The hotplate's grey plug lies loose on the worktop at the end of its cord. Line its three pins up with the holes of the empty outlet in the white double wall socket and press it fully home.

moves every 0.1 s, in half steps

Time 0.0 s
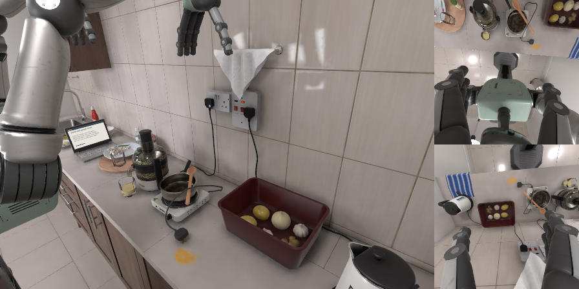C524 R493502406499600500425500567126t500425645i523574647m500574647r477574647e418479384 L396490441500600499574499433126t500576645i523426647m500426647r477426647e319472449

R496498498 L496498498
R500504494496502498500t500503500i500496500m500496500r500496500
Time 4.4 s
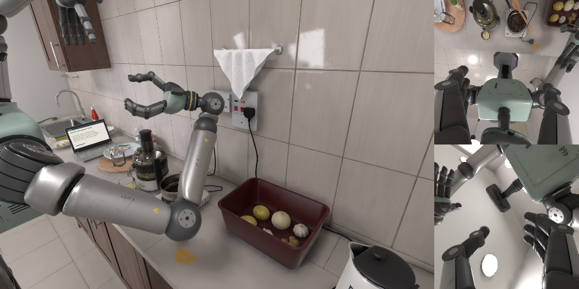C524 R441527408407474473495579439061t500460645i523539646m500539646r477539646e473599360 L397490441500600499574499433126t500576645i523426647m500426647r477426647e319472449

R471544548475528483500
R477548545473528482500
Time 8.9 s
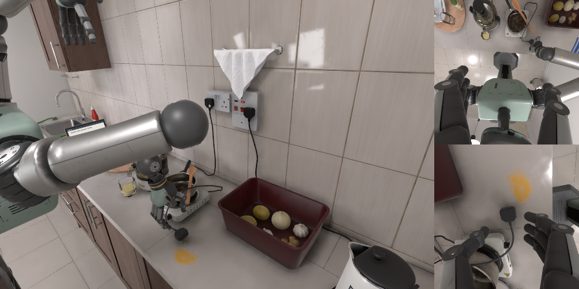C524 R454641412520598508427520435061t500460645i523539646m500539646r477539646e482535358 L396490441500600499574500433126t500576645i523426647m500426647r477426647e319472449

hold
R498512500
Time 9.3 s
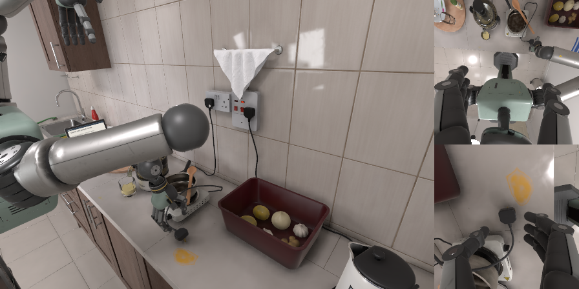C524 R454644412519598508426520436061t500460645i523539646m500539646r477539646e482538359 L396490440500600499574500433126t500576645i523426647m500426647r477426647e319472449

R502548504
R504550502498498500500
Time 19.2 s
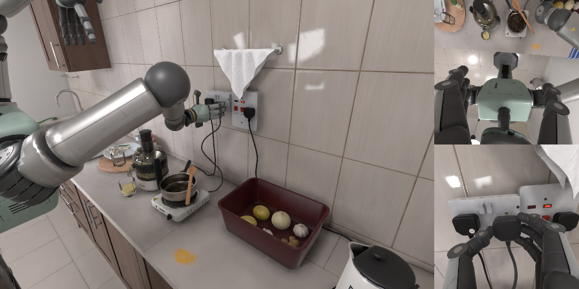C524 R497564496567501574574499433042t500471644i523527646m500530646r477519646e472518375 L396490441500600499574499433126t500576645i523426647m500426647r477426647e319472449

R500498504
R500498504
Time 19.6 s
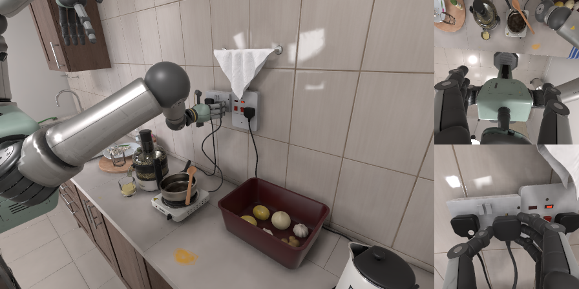C524 R497564497567501574574499433042t500471644i523527646m500530646r477519646e472518376 L396490441500600499574500433126t500576645i523426647m500426647r477426647e319472449

R502498504
R500496504
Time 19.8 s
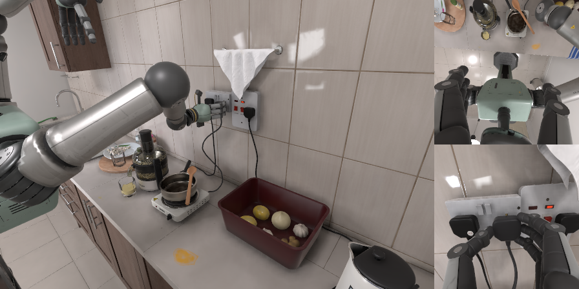C524 R498564497567501574574499433042t500471644i523527646m500530646r477519646e472518377 L396490441500600499574500433126t500576645i523426647m500426647r477426647e319472449

hold
hold
hold
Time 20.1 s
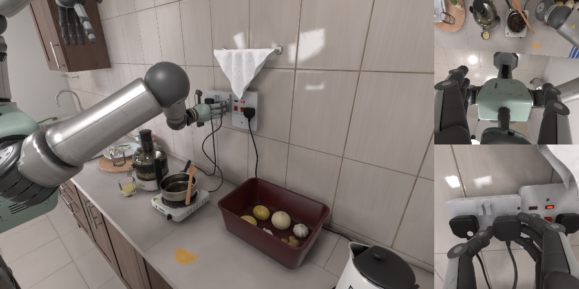C524 R498564497567501574574499433042t500471644i523527646m500530646r477519646e472519377 L396490440500600499574500433126t500576645i523426647m500426647r477426647e319472449

R502498506e502508504
R507498510e504514506
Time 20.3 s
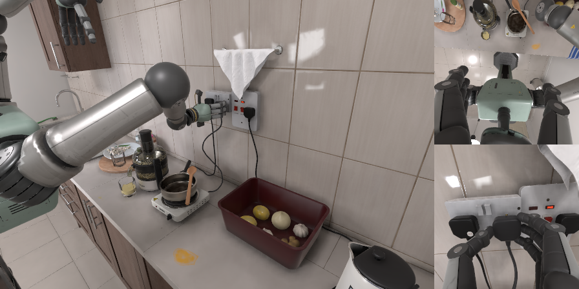C524 R498564497567501574574499433042t500471644i523527646m500530646r477519646e472519377 L396490441500600499574500433126t500576645i523426647m500426647r477426647e319472449

R509498513e504514506
R511498515e504512506
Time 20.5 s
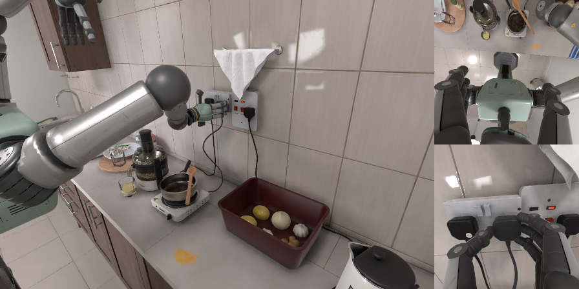C524 R499564498567500574574499433042t500471644i523527646m500530646r477519646e472521377 L396490440500600499574500433126t500576645i523426647m500426647r477426647e319473449

R513498517e501510510
R513498519
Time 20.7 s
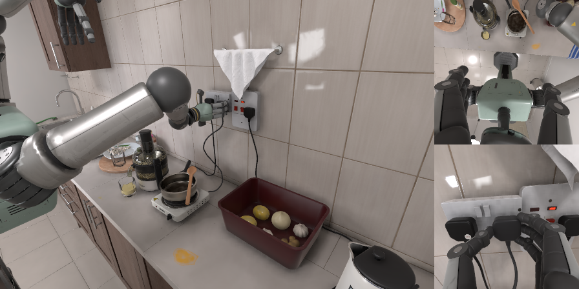C524 R500564499567500574574499433042t500471644i523527646m500530646r477519646e473522377 L396490440500600499574500433126t500576645i523426647m500426647r477426647e320472449

R515498521
R519498521t500538482m500477494r500478492
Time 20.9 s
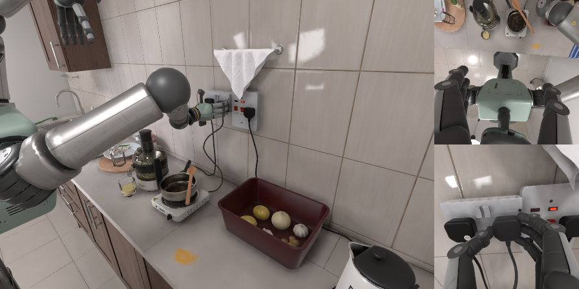C524 R500563499567500574574499433042t500471644i523527646m500530646r477519646e473522378 L396490440500600499574500433126t500576645i523426647m500426647r477426647e320473449

R519498523
R519498523
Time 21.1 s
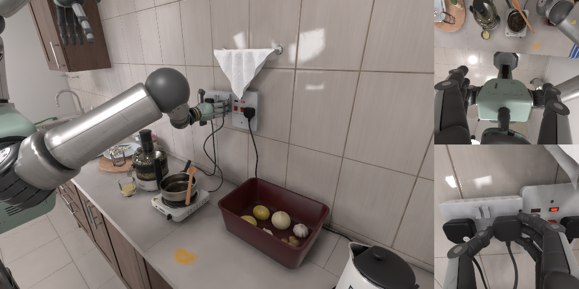C524 R501563500567501574574499433042t500471644i523527646m500531646r477519646e472522379 L396490440500600499574500433126t500576645i523426647m500426647r477426647e320473449

R517498521
hold
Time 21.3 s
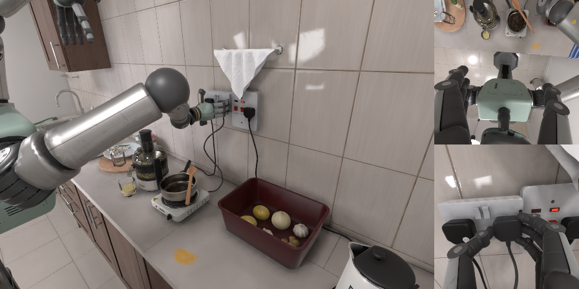C524 R501563500567501574574499433042t500471643i523527646m500531646r477519646e472522379 L396490439500600499574500433126t500576645i523426647m500426647r477426647e320473449

R517498521
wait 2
R509498513
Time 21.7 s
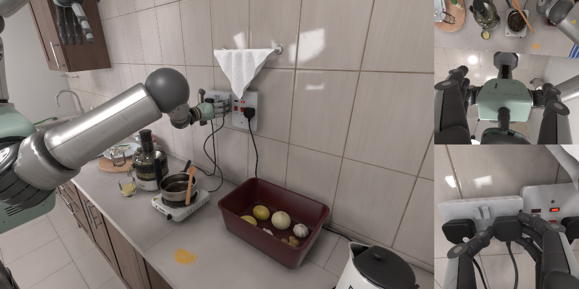C524 R501563500567501574574499433042t500471643i523527646m500531646r477519646e472522379 L396490439500600499574500433126t500576645i523426647m500426647r477426647e320473449

R502498504
R498498500
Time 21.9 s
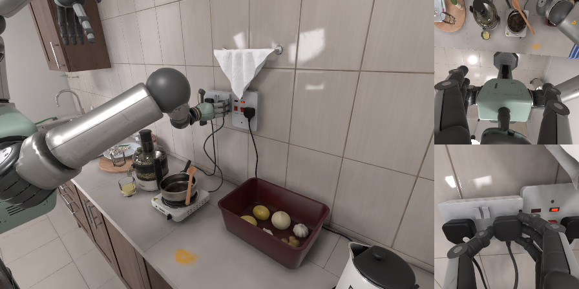C524 R501563500567501574574499433042t500471643i523527646m500531646r477520646e473522378 L396490440500600499574500433126t500576645i523426647m500426647r477426647e320473449

R494498498
hold
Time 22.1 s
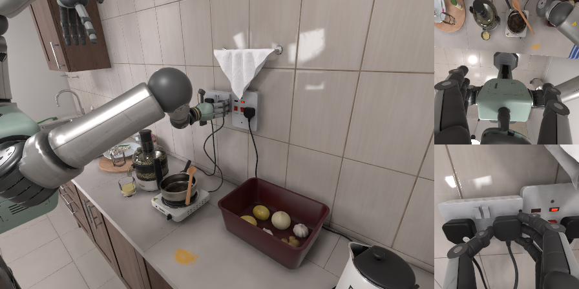C524 R500564500568501574574499432042t500471644i523527646m500531646r477520646e473522378 L397490441500600499574500433126t500576645i523426647m500426647r477426647e320473449

hold
hold
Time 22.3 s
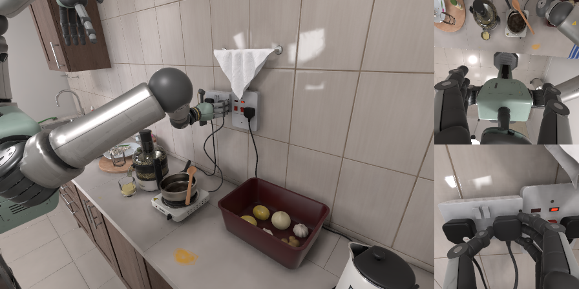C524 R500564500568501574574499432042t500471644i523527646m500531646r477520646e473522378 L397490441500600499574500433126t500576645i523426647m500426647r477426647e319472449

hold
R496498498t500530488i500482495m500482496r500483494
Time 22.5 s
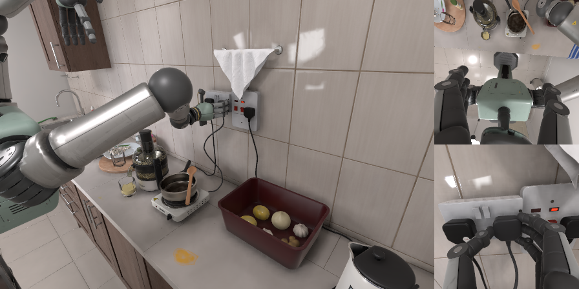C524 R500563500568501574574499432042t500471644i523527646m500531646r477520646e473522378 L396490441500600499574499433126t500576645i523426647m500426647r477426647e319472449

R498498500t500511497i500494499m500494499r500494498
Rt500499500i500501500m500501500r500501500
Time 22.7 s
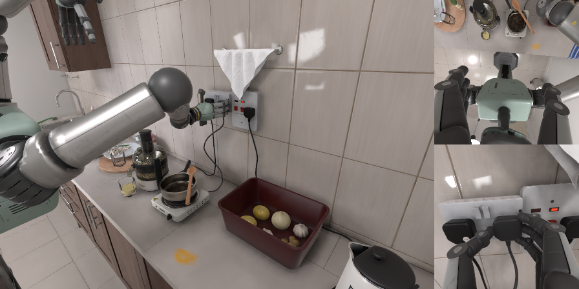C524 R500563500568501574574499432044t500470644i523528647m500532647r477520647e473522377 L396490441500600499574499433126t500576645i523426647m500426647r477426647e319472449

R496498500
Ri500501500m500501500
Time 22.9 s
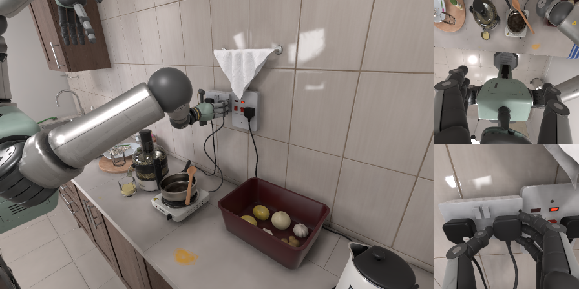C524 R500564500567501574574499433046t500469644i523529647m500533647r477522647e473522377 L396490440500600499574499433126t500576645i523426647m500426647r477426647e319472449

R494498498t500500499r500501500
R489498489t500498500i500502500m500503500r500503500
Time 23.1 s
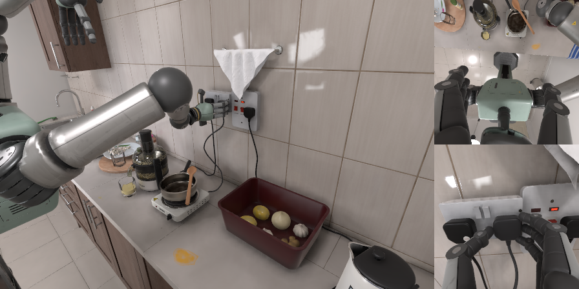C524 R500564500567501574574499433047t500468644i523530647m500533647r477522647e473521377 L396490441500600499574499433126t500576645i523426647m500426647r477426647e319472449

R481498481t500493501i500507500m500507500r500509500
R464498464t500487501i500512500m500510500r500516500
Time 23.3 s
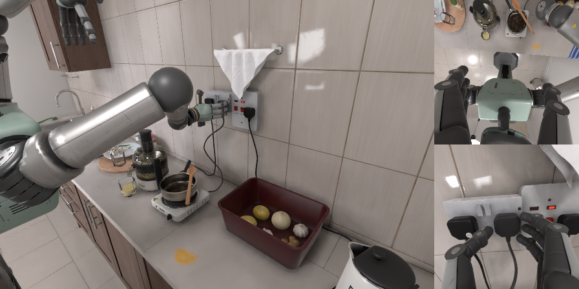C524 R498564497567501574574499433054t500465644i523533647m500537647r477527647e473521376 L396490441500600499574499433126t500576645i523426647m500426647r477426647e319472449

R449496447t500486501i500512500m500511500r500519500
R447496443t500491501m500506500r500514500
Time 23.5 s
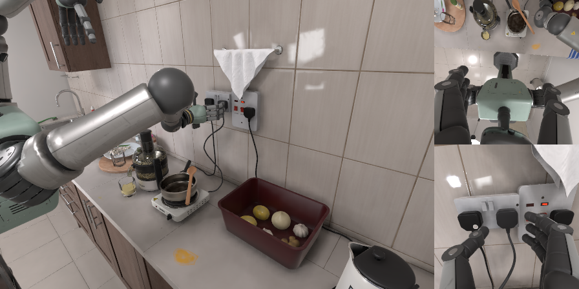C524 R492564491567501574574499433069t500457645i523541647m500544647r477538647e474521372 L396490441500600499574499433126t500576645i523426647m500426647r477426647e319472449

R451498447t500497500m500502500
R462500462i500501500m500499500
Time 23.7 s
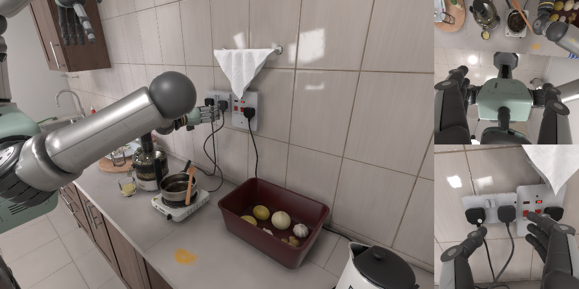C524 R487563485567500574574499433071t500455645i523543647m500545647r477543647e476523368 L396490440500600499574499433126t500576645i523426647m500426647r477426647e319472449

R475500477r500501500
R487500489
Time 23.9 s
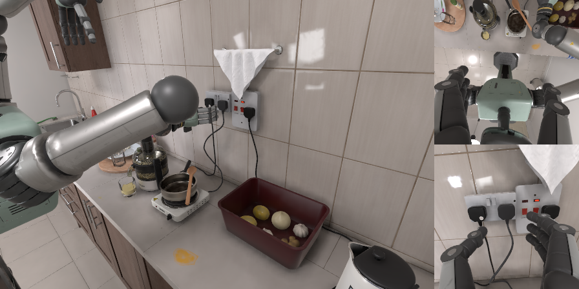C524 R486564483567501574574499433070t500456645i523543647m500544647r477543647e477525366 L396490441500600499574500433126t500576645i523426647m500426647r477426647e319472449

Rm500499500
R496496500
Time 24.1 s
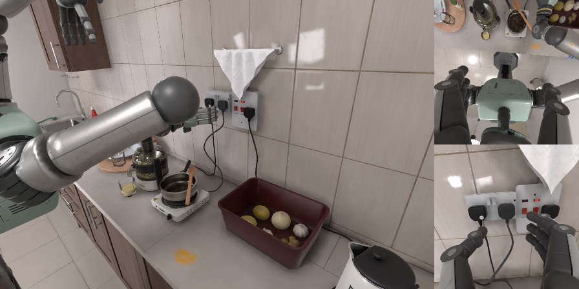C524 R486564483567501574574499433070t500456645i523543647m500544647r477543647e477525366 L397490441500600499574500433126t500576645i523426647m500426647r477426647e319472449

hold
hold
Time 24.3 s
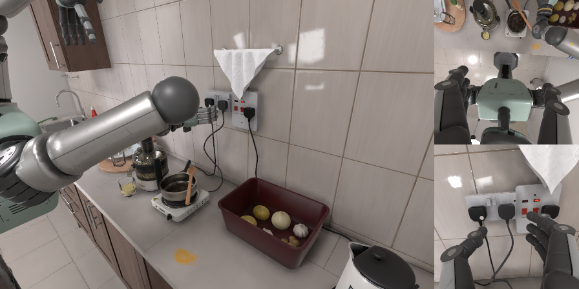C524 R486564483567500574574499433070t500456645i523543647m500543647r477543647e477525366 L396490441500600499574500433126t500576645i523426647m500426647r477426647e319472449

hold
hold
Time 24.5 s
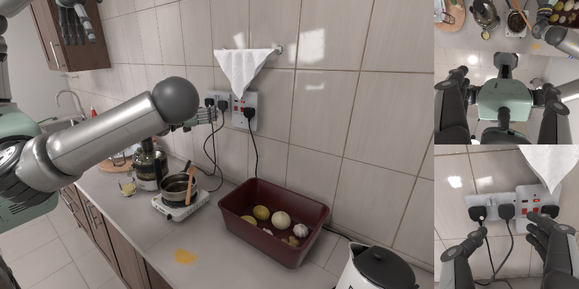C524 R486564483567500574574499433070t500456645i523543647m500543647r477543647e477525366 L396490441500600499574500433126t500576645i523426647m500426647r477426647e319472449

R496498498
hold
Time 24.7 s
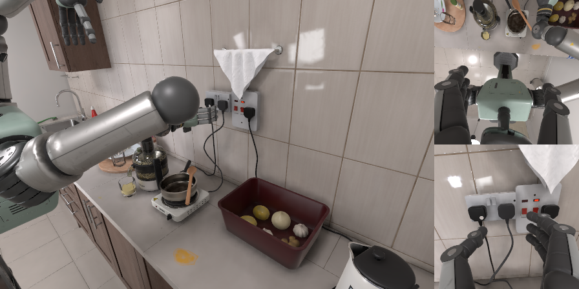C524 R486564483567501574574499433070t500456645i523543647m500543647r477543647e477525366 L396490441500600499574499433126t500576645i523426647m500426647r477426647e319472449

hold
hold
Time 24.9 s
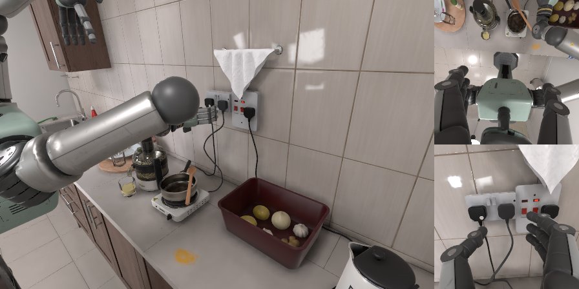C524 R486564483567501574574499433070t500456645i523543647m500543647r477543647e477525366 L396490441500600499574499433126t500576645i523426647m500426647r477426647e319472449

hold
hold
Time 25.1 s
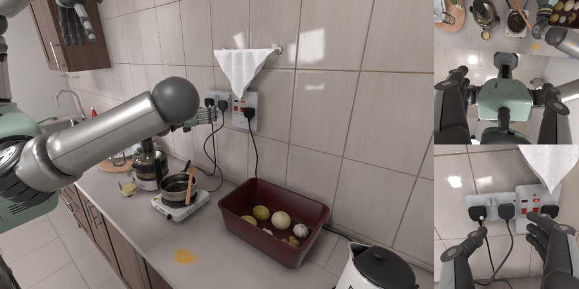C524 R486564483567500574574499433070t500456645i523543647m500543647r477543647e477525366 L396490441500600499574500433126t500576645i523426647m500426647r477426647e319472449

done
